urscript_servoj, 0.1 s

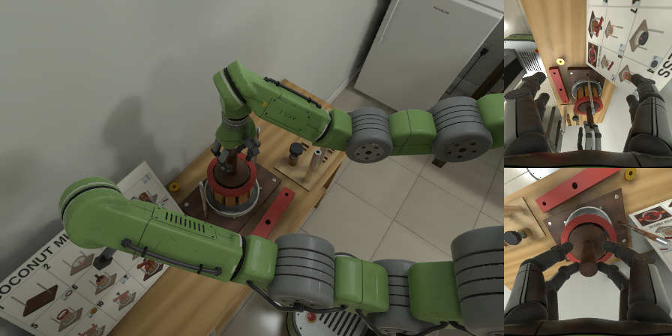R joints -31 52 8 55 115 154 74, 587 108 248, 0 0 -100, 31 95 0, 42, tips 18 -29 147, 18 29 146, -18 21 146, -18 -20 145. L joints 28 22 70 21 134 152 -84, 572 383 293, 10 -26 -96, 99 2 10, 126, tips 19 71 146, 18 -71 146, -18 -72 146, -18 74 146. Torso joints 735. Base. Camera 291 466 928, 30 -45 -84, -78 -62 5
servoj([-0.5435, 0.9054, 0.1419, 0.9623, 2.0070, 2.6833, 1.2919]) # right
rq_move(170) # right
set_thumb([0.018, -0.029, 0.147]) # right
set_index([0.018, 0.029, 0.146]) # right
set_middle([-0.018, 0.021, 0.146]) # right
set_ring([-0.018, -0.020, 0.145]) # right
servoj([0.4915, 0.3912, 1.2201, 0.3701, 2.3454, 2.6456, -1.4604]) # left
rq_move(0) # left
set_thumb([0.019, 0.071, 0.146]) # left
set_index([0.018, -0.071, 0.146]) # left
set_middle([-0.018, -0.072, 0.146]) # left
set_ring([-0.018, 0.074, 0.146]) # left
set_torso([0.735])
set_base([0.000, 0.000, 0.0000])

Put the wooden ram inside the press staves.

servoj([-0.5428, 0.9063, 0.0356, 0.9969, 2.1493, 2.5093, 1.4343]) # right
set_middle([-0.018, 0.004, 0.140]) # right
set_ring([-0.018, -0.003, 0.140]) # right
servoj([0.4919, 0.3905, 1.2211, 0.3698, 2.3451, 2.6461, -1.4611]) # left
rq_move(24) # left
set_thumb([0.019, 0.069, 0.147]) # left
set_index([0.018, -0.060, 0.147]) # left
set_middle([-0.018, -0.061, 0.147]) # left
set_ring([-0.018, 0.063, 0.146]) # left
set_base([0.000, 0.000, -0.0002])
